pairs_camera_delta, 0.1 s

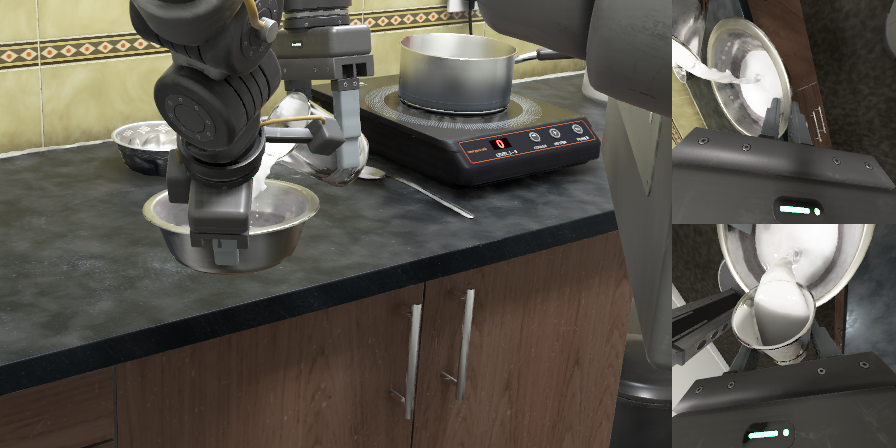R -10 -68 1086, 7 98 17, -59 -10 80, 61. L -97 17 1002, -5 58 82, -2 82 -58, 12. Camera 531, 5 -93 -36

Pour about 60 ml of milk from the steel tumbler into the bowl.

R: position x=+1 y=-1 z=-1 rotation rx=+1.4 ry=+1.1 rz=-2.6 grip=-10 | L: position x=+1 y=-1 z=-1 rotation rx=+0.3 ry=+0.0 rz=+0.0 grip=-12
